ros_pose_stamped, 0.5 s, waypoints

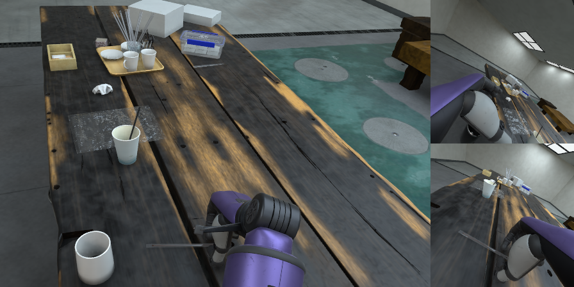R 929 -513 2, -6 17 -98, 88 48 3, 8, tips 29 57 195, 31 107 198, 10 76 129, -17 71 115, -37 68 104. L 743 222 304, 72 -62 -31, -66 -75 -5, 168, tips 26 18 216, 37 -182 218, 7 -183 219, -22 -184 213, -49 -181 180. Camera 323 -693 803, 77 26 -59, 39 -91 11
right_pose: {position: {x: 0.9293, y: -0.5130, z: 0.0019}, orientation: {x: -0.508, y: -0.856, z: -0.057, w: 0.070}}
right_gripper: {position: 0.0080}
right_thumb: {thumb_x: 0.0293, thumb_y: 0.0572, thumb_z: 0.1952}
right_index: {index_x: 0.0309, index_y: 0.1071, index_z: 0.1979}
right_middle: {middle_x: 0.0098, middle_y: 0.0757, middle_z: 0.1294}
right_ring: {ring_x: -0.0173, ring_y: 0.0705, ring_z: 0.1153}
right_little: {little_x: -0.0371, little_y: 0.0681, little_z: 0.1042}
left_pose: {position: {x: 0.7432, y: 0.2219, z: 0.3044}, orientation: {x: 0.752, y: -0.300, z: 0.556, w: 0.190}}
left_gripper: {position: 0.1680}
left_thumb: {thumb_x: 0.0263, thumb_y: 0.0185, thumb_z: 0.2162}
left_index: {index_x: 0.0369, index_y: -0.1823, index_z: 0.2183}
left_middle: {middle_x: 0.0070, middle_y: -0.1829, middle_z: 0.2193}
left_ring: {ring_x: -0.0219, ring_y: -0.1840, ring_z: 0.2127}
left_little: {little_x: -0.0491, little_y: -0.1807, little_z: 0.1800}

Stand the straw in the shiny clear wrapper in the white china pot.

right_pose: {position: {x: 0.9290, y: -0.5134, z: 0.0001}, orientation: {x: -0.509, y: -0.856, z: -0.056, w: 0.070}}
right_gripper: {position: 0.0004}
right_thumb: {thumb_x: 0.0291, thumb_y: 0.0612, thumb_z: 0.1952}
right_index: {index_x: 0.0311, index_y: 0.0988, index_z: 0.1979}
right_middle: {middle_x: 0.0103, middle_y: 0.0763, middle_z: 0.1302}
right_ring: {ring_x: -0.0174, ring_y: 0.0708, ring_z: 0.1150}
right_little: {little_x: -0.0366, little_y: 0.0681, little_z: 0.1042}
left_pose: {position: {x: 0.7434, y: 0.2218, z: 0.3043}, orientation: {x: 0.751, y: -0.300, z: 0.556, w: 0.190}}
